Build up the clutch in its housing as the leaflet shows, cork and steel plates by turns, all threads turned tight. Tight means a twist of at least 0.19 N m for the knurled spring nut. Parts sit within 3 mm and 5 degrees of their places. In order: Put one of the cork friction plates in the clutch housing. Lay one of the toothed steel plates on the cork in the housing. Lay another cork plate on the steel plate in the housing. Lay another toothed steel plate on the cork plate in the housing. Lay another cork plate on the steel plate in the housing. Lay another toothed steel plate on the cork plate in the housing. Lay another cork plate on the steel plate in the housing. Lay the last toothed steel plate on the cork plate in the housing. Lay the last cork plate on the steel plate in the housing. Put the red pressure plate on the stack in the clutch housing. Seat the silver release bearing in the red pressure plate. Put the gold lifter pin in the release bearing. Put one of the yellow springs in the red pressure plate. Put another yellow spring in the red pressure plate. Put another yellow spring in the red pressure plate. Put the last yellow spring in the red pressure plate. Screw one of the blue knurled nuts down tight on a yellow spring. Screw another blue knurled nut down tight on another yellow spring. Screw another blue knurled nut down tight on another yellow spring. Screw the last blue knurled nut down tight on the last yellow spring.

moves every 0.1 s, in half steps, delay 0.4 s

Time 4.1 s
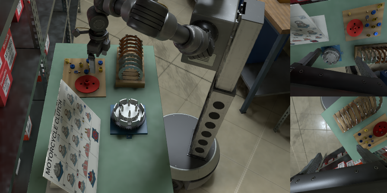C548 R486713602500600500470500405110e546619625 L470719488500600500530500595110e512630444

hold
B500500504
B500500515
B500500530
L502500496 B500500544
R500498492 B500500556
L502500494 B500500565
L502500496 B500500572
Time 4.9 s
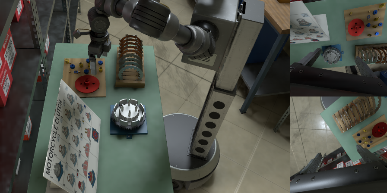C548 R484713599500600500473500404110e544619624 L472719485500600500527500596110e513630443

B500500574
B500500574
B500500569
R500500500 B500500562
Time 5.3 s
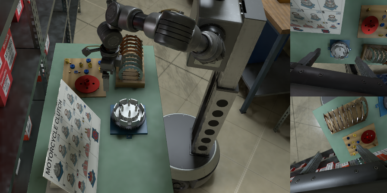C548 R477713576500600500490500401110e533619613 L485719462500600500510500600110e531630429

B500500554
R500500504 B500500542
L498498504 B500500528
B500500512
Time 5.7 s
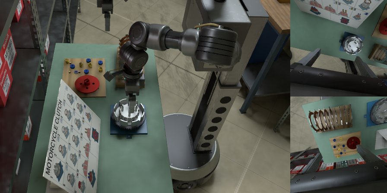C548 R474713548500600500511500401110e520619596 L506720438500600500489500599110e559631416

R498500506 L496500506
hold
hold
hold
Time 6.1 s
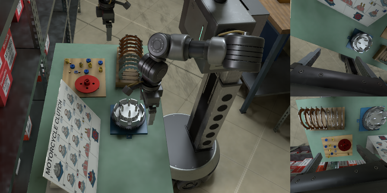C548 R475713533500600500522500403110e515619584 L519719427500600500477500597110e576631411

R502500498
hold
hold
hold
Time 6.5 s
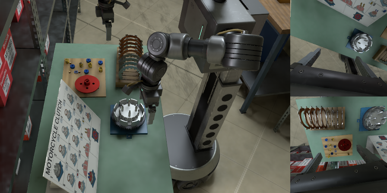C548 R475713534500600500522500403110e515619584 L518720428500600500478500597110e576630411

R508514514500502494460
R520530526500506488460
R532554546500510480460
R542572562502514472460
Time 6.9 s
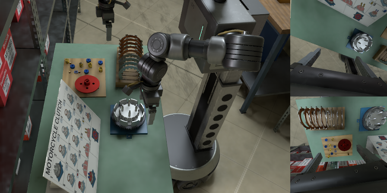C548 R475713534500600500522500403110e515619584 L519720428500600500478500597110e576630411

R548582572502516468460
R550582572502516468460
R550580566500514470465e440566568
R546576556500512472500e440578568
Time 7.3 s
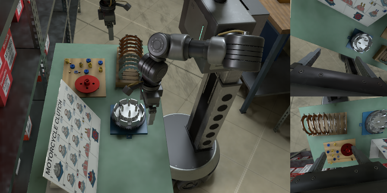C548 R480721540510599500517498402073e511621589 L519720428500600500478500597110e576630411

R540572538500508480500e448576552
R530564520
R522548506502502498500
R516532500
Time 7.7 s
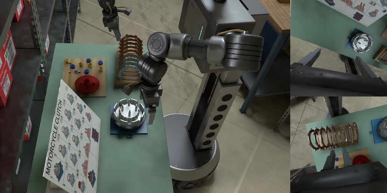C548 R491740556534594499505497400016e495636605 L519720428500600500478500597110e576631411

R508514498500500500500
R502504500
hold
hold
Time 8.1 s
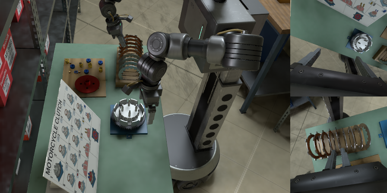C548 R496751559538592499503497400016e490645608 L519720428500600500478500597110e576630411

hold
hold
R502504498
R506510498
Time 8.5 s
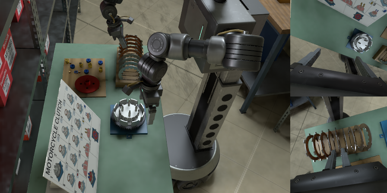C548 R496751559538592498503497400016e490646608 L519720428500600500478500597110e576630411

R512522500e488524504
R514530500e482538508
R512528500e486534506
R510520498
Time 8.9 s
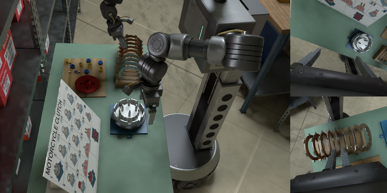C548 R496752558538592498503497400016e490646608 L519720428500600500478500597110e576630411

R506510500
hold
hold
R500500500
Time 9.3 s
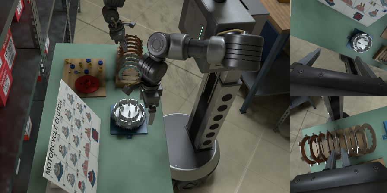C548 R499757558538592498503497400016e487652609 L519720428500600500478500597110e576630411

hold
R500500500500500500483
hold
hold
hold
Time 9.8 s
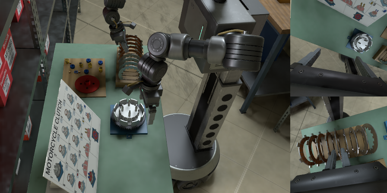C548 R499758558538592498503497400016e487653609 L519720428500600500478500597110e576631411

R500500500
hold
hold
R500488500
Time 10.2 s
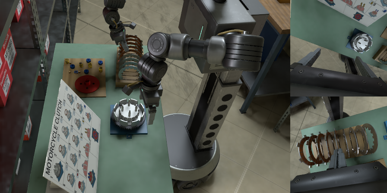C548 R499758558538592498503497400002e487653609 L519720428500600500478500597110e576631411

R500472502
R498440502
R496410504500500498500
R496384504500500496500
R494374502500500494500
R492376496498498494500
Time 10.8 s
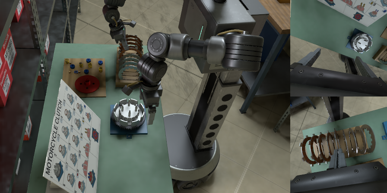C548 R499754558538592498503497400002e488651609 L519720428500600500478500597110e576631411

R492392482492496492500
R494434444474490492500
R494480406454484492500
R491514378440480490500e452570502
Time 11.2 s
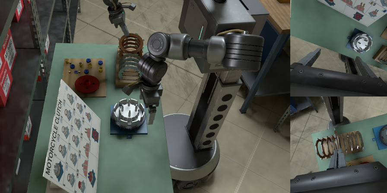C548 R498727559541591498503496400002e497634615 L519719428500600500478500597110e576631411

R489526364434480490500e450578488
R491530358430478490500e456574468
R495532358430480492500e462572448
R495542366436482492500e464580430
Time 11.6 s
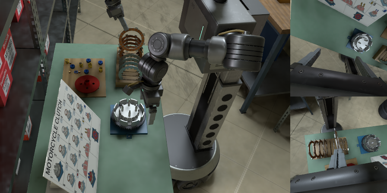C548 R497719545546587482511474404002e497635616 L519719428500600500478500597110e576631411

R497552372442482492500e466596416
R495560380446484492500e470614408
R495568382448486492500e480634402
R495570388452486494500e492652402
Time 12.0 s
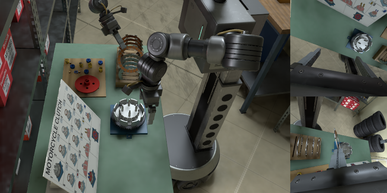C548 R496725517557567453521433429002e488649609 L519720428500600500478500597110e576631411

R497568396456488494500e506664408
R500566426468492496500e520642430
R502564458480496498500
R502550482
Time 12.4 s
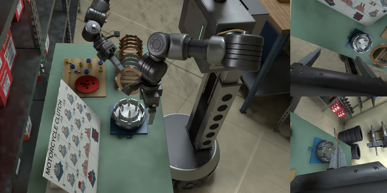C548 R495738490568542440523410464002e483679585 L518720428500600500478500597110e576630411

R502534494
R502516500
hold
hold
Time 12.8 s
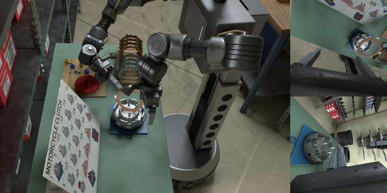C548 R495750479572531437523405480002e486699575 L519720428500600500478500597110e576630411

R500500500
hold
hold
R500508500498500498500
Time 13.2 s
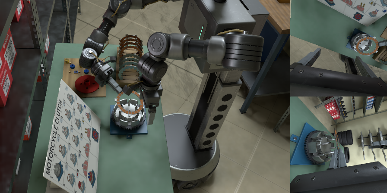C548 R495753479572530437523405480002e487704574 L519720428500600500478500597110e576630411

R500518500
R500534500
R500546500
R502546500
R502540500
R500534500
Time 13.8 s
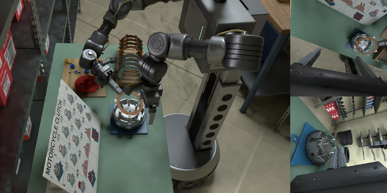C548 R495755479572529437522404481002e488708573 L519720428500600500478500597110e576630411

R500528500
R500520500
R500514500
hold
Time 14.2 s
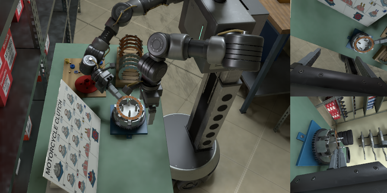C548 R495763479572529437522404481002e491715571 L519720428500600500478500597110e576630411

hold
hold
R500500502500500500510
R500500502500500500506
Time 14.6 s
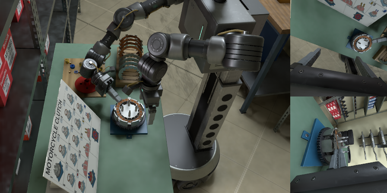C548 R495768479572529437522404481002e493720569 L519720428500600500478500597110e576630411

hold
hold
hold
hold
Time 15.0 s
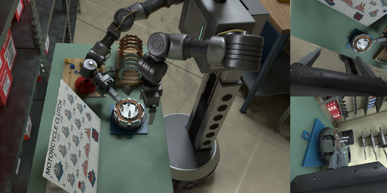C548 R495768479572529437522404481010e493720569 L519720428500600500478500597110e576630411

hold
R492496506
R484490514e498502504
R474476524
R470456528500502498500
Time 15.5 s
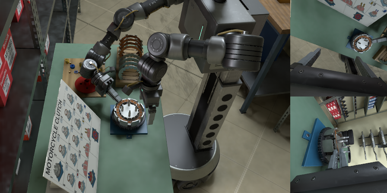C548 R495769479572529437522404481006e493720569 L519720428500600500478500597110e576630411

R476424522504512492500
R486398512508524482500
R492380504514540470500
R494376502518554458500
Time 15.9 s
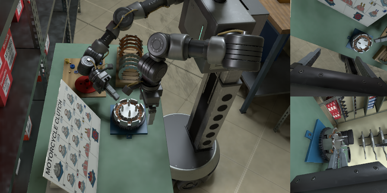C548 R490764483572529436522404480006e491717572 L519720428500600500478500597110e576630411

R496392506522564450500e478380600
R500414514524570446500e489410614
R506442526526574444500e495446616
R508464534526578442500e500462598
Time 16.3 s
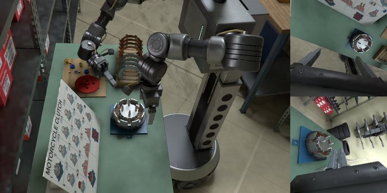C548 R488744484561524424501404471006e483699582 L519720428500600500478500597110e576630411

R510480538528578440500e506456568
R510482540528578440500e512434534
R508484538526574444500e518418504
R510486536524570448500e518424488
